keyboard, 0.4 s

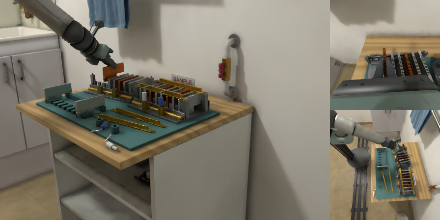R -206 288 1326, 47 65 61, 79 0 -61, 8. Base. Camera 400, -1 34 94, 100 2 0

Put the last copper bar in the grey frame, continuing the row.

> f24 x8
